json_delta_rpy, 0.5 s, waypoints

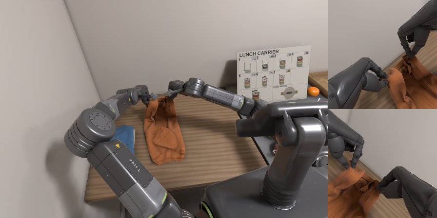R 684 43 129, 27 16 -95, 96 8 29, 0, tips 15 43 124, 24 46 124, 4 51 126, -10 43 56, -22 42 51. L 698 170 130, 22 -21 -95, -88 38 -29, 0, tips 16 -36 125, 24 -50 126, 8 -50 126, -10 -43 56, -22 -41 51. Base. Camera -27 273 764, 70 -18 -69, -29 -96 -4

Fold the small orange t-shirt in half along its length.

{"right": {"position": {"x": -6.3, "y": 1.3, "z": 4.9}, "rotation": {"roll": -0.1, "pitch": -0.4, "yaw": 0.0}, "thumb": {"thumb_x": 2.3, "thumb_y": 20.6, "thumb_z": -8.7}, "index": {"index_x": -3.5, "index_y": -7.1, "index_z": -3.0}, "middle": {"middle_x": 0.2, "middle_y": -11.7, "middle_z": -5.7}, "ring": {"ring_x": -0.1, "ring_y": 0.1, "ring_z": -0.1}, "little": {"little_x": 0.4, "little_y": 0.0, "little_z": 0.0}}, "left": {"position": {"x": -6.4, "y": 1.4, "z": 4.5}, "rotation": {"roll": -0.1, "pitch": -0.7, "yaw": 0.0}, "thumb": {"thumb_x": 2.0, "thumb_y": -24.7, "thumb_z": -9.4}, "index": {"index_x": -3.3, "index_y": 10.4, "index_z": -4.0}, "middle": {"middle_x": -2.3, "middle_y": 9.9, "middle_z": -5.6}, "ring": {"ring_x": -0.4, "ring_y": 0.4, "ring_z": 0.0}, "little": {"little_x": 0.4, "little_y": 0.0, "little_z": -0.1}}, "base": {"forward": -120.4, "left": 19.0, "turn_left": 0.0}}
